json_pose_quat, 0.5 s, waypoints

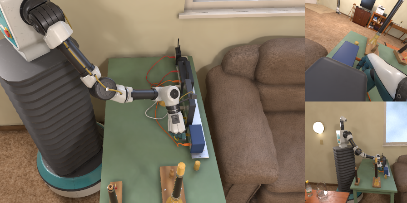R 299 -658 798, 19 -22 -96, -68 -73 3, 0, tips 17 37 106, 18 57 108, 7 45 63, -10 43 56, -22 42 51. Base. Camera -334 -1082 1922, 46 46 -76, 72 -69 1
{"arm": {"position": [0.299, -0.658, 0.798], "rotation": [0.069, 0.921, -0.360, 0.131], "gripper": 0.000, "thumb": [0.017, 0.037, 0.106], "index": [0.018, 0.057, 0.108], "middle": [0.007, 0.045, 0.063], "ring": [-0.010, 0.043, 0.056], "little": [-0.022, 0.042, 0.051]}, "base": [0.000, 0.000, 0.000]}

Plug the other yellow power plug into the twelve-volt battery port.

{"arm": {"position": [0.306, -0.663, 0.801], "rotation": [0.067, 0.922, -0.358, 0.133], "thumb": [0.023, 0.064, 0.085], "index": [0.026, 0.029, 0.084], "little": [-0.021, 0.042, 0.051]}}
